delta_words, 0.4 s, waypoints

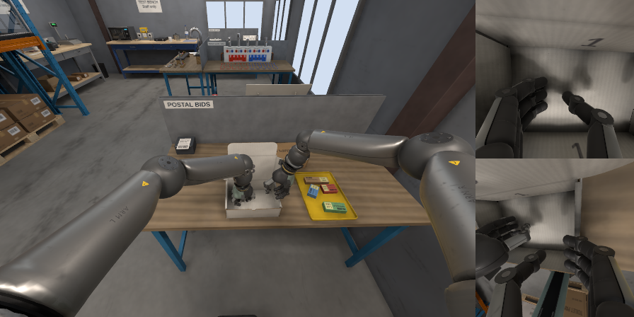R 160 631 479, -29 96 -1, 96 29 3, 28, tips 0 -23 145, 23 22 147, 0 22 147, -23 22 147. L 26 719 497, 3 98 20, 100 -3 0, 24, tips 0 21 145, 23 -21 146, 0 -20 146, -23 -18 146. Base. Camera 745, 0 66 75, 100 0 0

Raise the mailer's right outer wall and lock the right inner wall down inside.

R right 4 down 18 tipnear 1 tipleft 10t500500500i500500500m500500500r500500500 L right 3 down 11 near 1 tipaway 1 tipright 1 open 1t500500500i500500500m500500500r500492505 B500500500
